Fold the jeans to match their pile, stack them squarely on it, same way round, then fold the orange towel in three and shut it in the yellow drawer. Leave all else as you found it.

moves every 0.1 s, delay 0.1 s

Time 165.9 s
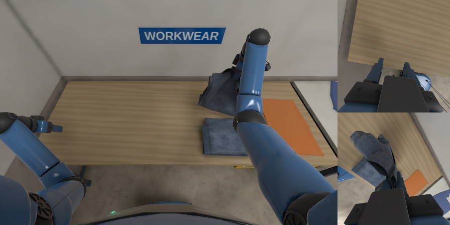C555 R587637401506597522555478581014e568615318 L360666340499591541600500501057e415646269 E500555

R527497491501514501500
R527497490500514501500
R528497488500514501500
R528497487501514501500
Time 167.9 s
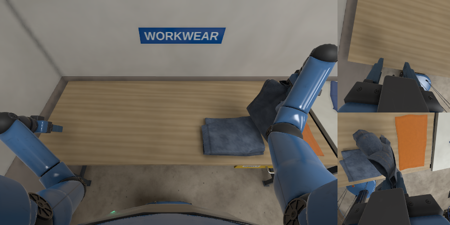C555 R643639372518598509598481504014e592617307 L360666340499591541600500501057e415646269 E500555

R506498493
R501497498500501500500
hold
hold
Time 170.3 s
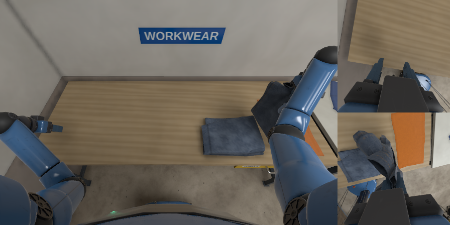C555 R645640369519598507598481500014e593617305 L360666340499591541600500501057e415646269 E500555

hold
hold
hold
hold
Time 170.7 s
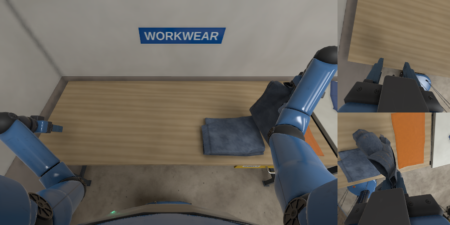C555 R645640369519598507598481500014e593617305 L360666340499591541600500501057e415646269 E500555

hold
hold
hold
hold
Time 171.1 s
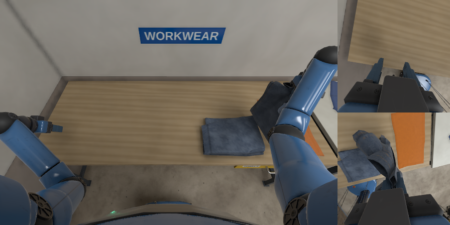C555 R645640369519598507598481500014e593617305 L360666340499591541600500501057e415646269 E500555

hold
hold
hold
hold
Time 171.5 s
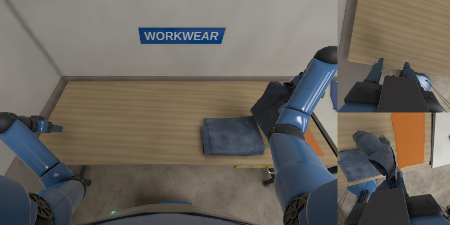C555 R645640369519598507598481500014e593617305 L360666340499591541600500501057e415646269 E500555

hold
hold
hold
hold
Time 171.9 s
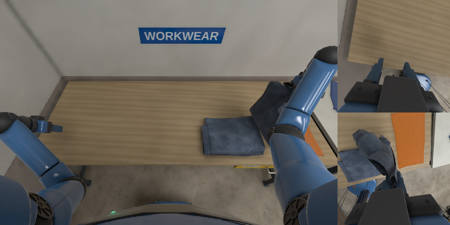C555 R645640369519598507598481500014e593617305 L360666340499591541600500501057e415646269 E500555

hold
hold
hold
hold
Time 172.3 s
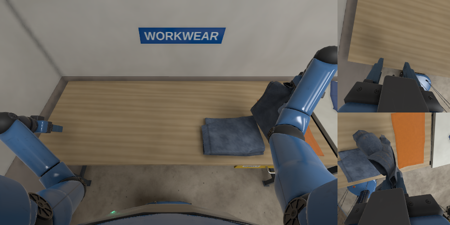C555 R645640369519598507598481500014e593617305 L360666340499591541600500501057e415646269 E500555

hold
hold
hold
hold
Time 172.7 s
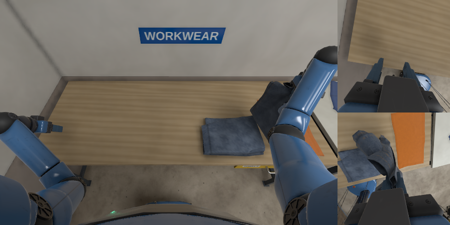C555 R645640369519598507598481500014e593617305 L360666340499591541600500501057e415646269 E500555

hold
hold
hold
hold
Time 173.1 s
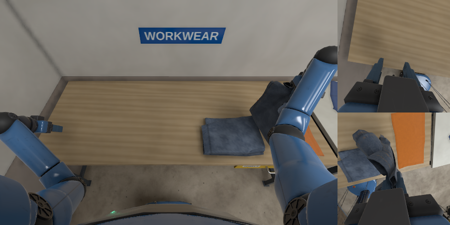C555 R645640369519598507598481500014e593617305 L360666340499591541600500501057e415646269 E500555

hold
hold
hold
hold
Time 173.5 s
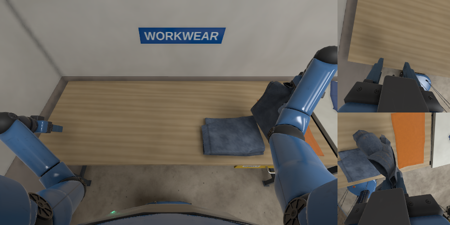C555 R645640369519598507598481500014e593617305 L360666340499591541600500501057e415646269 E500555

hold
hold
hold
hold
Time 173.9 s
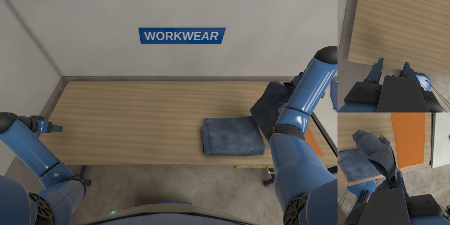C555 R645640369519598507598481500014e593617305 L360666340499591541600500501057e415646269 E500555

hold
hold
hold
hold
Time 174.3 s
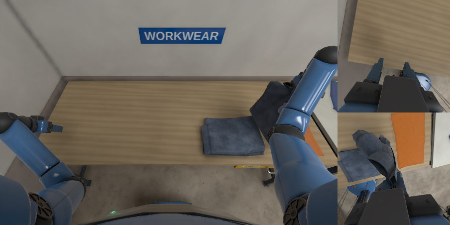C555 R645640369519598507598481500014e593617305 L360666340499591541600500501057e415646269 E500555

hold
hold
hold
hold
hold
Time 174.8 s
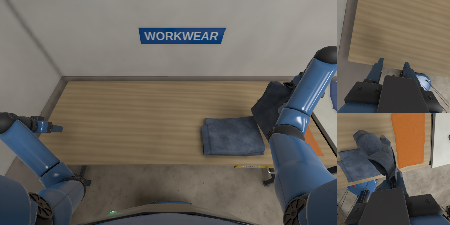C555 R645640369519598507598481500014e593617305 L360666340499591541600500501057e415646269 E500555

hold
hold
hold
hold
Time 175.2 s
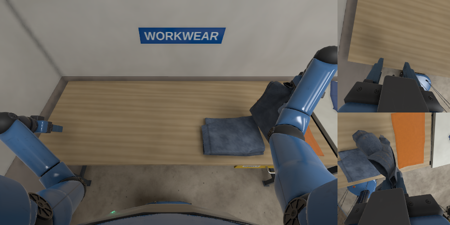C555 R645640369519598507598481500014e593617305 L360666340499591541600500501057e415646269 E500555

hold
R498501499500502499500
R496505498499504499500
R493510497499506499500
R492513497499508499500
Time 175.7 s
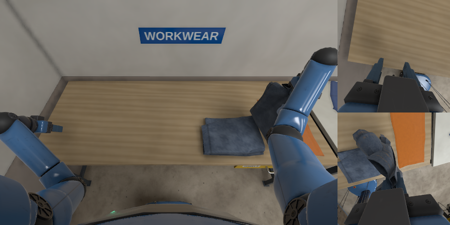C555 R643643369520598505598480496014e592619305 L360666340499591541600500501057e415646269 E500555

R490515497498507499500
R489514497498506498500
R488512498
R486511498499501498500
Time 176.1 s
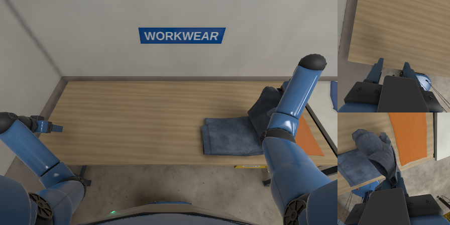C555 R640650368522598501597478489014e589622304 L360666340499591541600500501057e415646269 E500555

R485511498499500498500
R484511498499500498500
R484510499499500498500
R484510499498500498500
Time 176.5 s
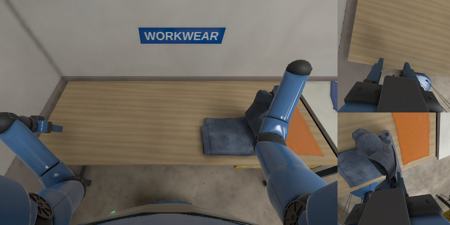C555 R633655368524597499596476489014e584627302 L360666340499591541600500501057e415646269 E500555

R484509499
R484510499499500498500
R484510499499500497500
R484511499
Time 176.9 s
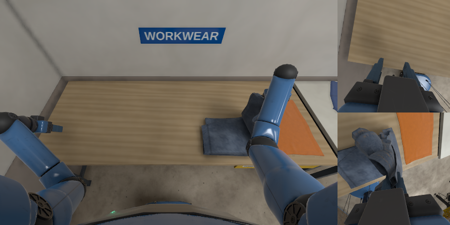C555 R627661368527596498596473490014e579630301 L360666340499591541600500501057e415646269 E500555

R484511499500500498500
R485511499500499498500
R485511500500499498500
R485511499500500497500
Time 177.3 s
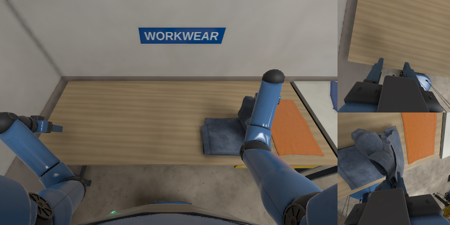C555 R620667368530595498595470492014e574634298 L360666340499591541600500501057e415646269 E500555

R485511499500499497500
R485512499500499498500
R485511500500499498500
R485511499
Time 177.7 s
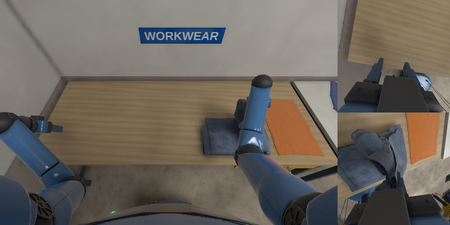C555 R614673368533594498594467493014e570637296 L360666340499591541600500501057e415646269 E500555

R485512499500500498500
R485512500500499497500
R485512500
R486511500500499498500
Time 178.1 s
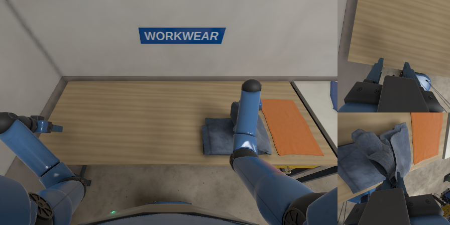C555 R607679368536593498593464494014e566639293 L360666340499591541600500501057e415646269 E500555

R489508499
R491506499500500499500
hold
hold
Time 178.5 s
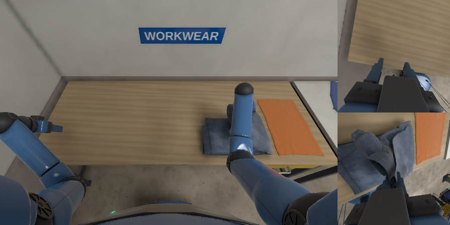C555 R603683368537593498593463495014e563641292 L360666341499591541600500501057e415646269 E500555

hold
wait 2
R500499500500500499500
hold
hold
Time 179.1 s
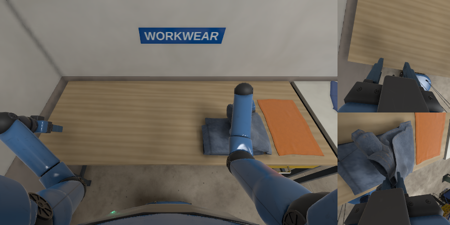C555 R603683368538593498593462495014e563641292 L360666341499591541600500501057e415646269 E500555

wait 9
R496500500
R493502500
R489505499500500499500
R487507499500499498500
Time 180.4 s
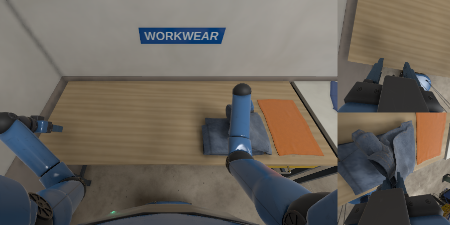C555 R600684368538592498592462496014e562641291 L360666341499591541600500501057e415646269 E500555

R486509499
R486509499501500499500
R486509499501499499500
R486508500500499498500
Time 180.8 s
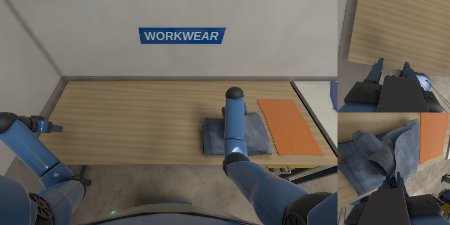C555 R594689368540592499592460497014e559643289 L360666340499591541600500501057e415646269 E500555

R486509500
R487509499500500499500
R487509499500499499500
R488509499501499498500
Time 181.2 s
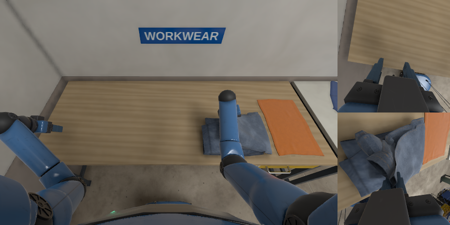C555 R589693368542591499591458498014e556643288 L360666340499591541600500501057e415646269 E500555

R487510499
R487510500500499499500
R488510500
R488510500500500499500
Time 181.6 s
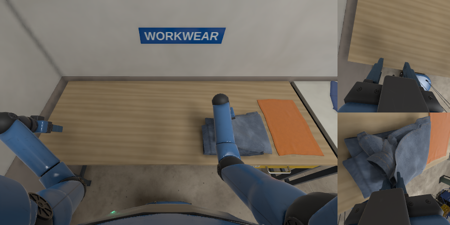C555 R584698368543590500590457499014e555644288 L360666341499591541600500501057e415646269 E500555

R488511500
R488510500501499499500
R488510499
R488511499500500499500
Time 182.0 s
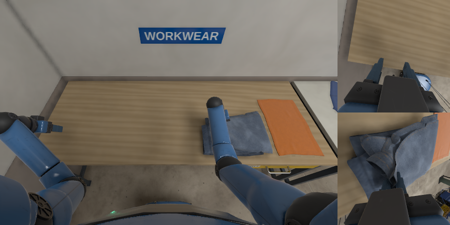C555 R579703367545589500589455499014e553644287 L360666340499591541600500501057e415646269 E500555

R488512500500500499500
R489512500
R489512500500499499500
R489512500
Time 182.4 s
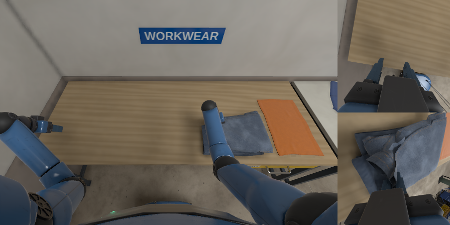C555 R575709367546589500589454499014e551644288 L360666341499591541600500501057e415646269 E500555

R489512500
R490513500
R490513500
R490512500
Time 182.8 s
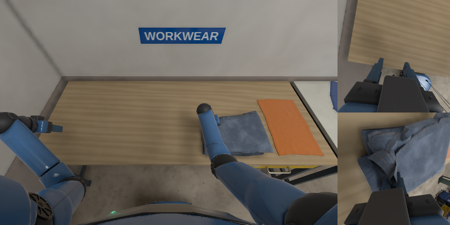C555 R570715367547588500588453500014e549643290 L360666341499591541600500501057e415646270 E500555

R491510501
R494507500
R496504500
hold
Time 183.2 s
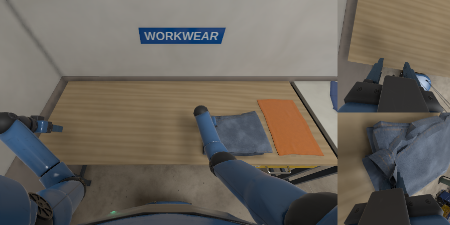C555 R568719367547588500588453500014e547642291 L360666341499591541600500501057e415646269 E500555

hold
hold
R496500500
R493500499
R492500499
